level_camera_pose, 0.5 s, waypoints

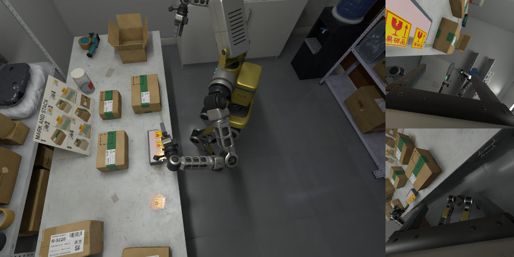R -74 858 1152, -23 86 -45, 23 50 84, 110. L -121 962 491, -28 23 93, -20 -96 18, 110. Base. Camera 1138, 3 88 47, 100 -3 0
R482714538477586455523550584110 L470740373472523593480404518110 B500500500

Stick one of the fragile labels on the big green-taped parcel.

R481714538 B565509661
